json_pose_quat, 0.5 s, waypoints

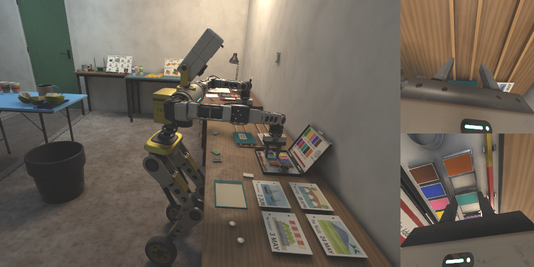R 529 -21 23, 1 0 -100, -98 -19 -1, 46. L 337 402 97, 1 0 -100, 100 4 1, 60. Base. Camera 402 -1204 596, -21 90 -38, 97 24 4
{"right": {"position": [0.529, -0.021, 0.023], "rotation": [0.002, -0.772, 0.635, -0.003], "gripper": 0.046}, "left": {"position": [0.337, 0.402, 0.097], "rotation": [0.002, 0.694, 0.720, 0.003], "gripper": 0.060}, "base": [0.000, 0.000, 0.000]}

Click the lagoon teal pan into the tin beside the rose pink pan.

{"right": {"position": [0.529, -0.021, 0.010], "rotation": [0.000, -0.772, 0.635, -0.002], "gripper": 0.036}, "left": {"position": [0.338, 0.402, 0.097], "rotation": [0.001, 0.691, 0.722, 0.003]}}
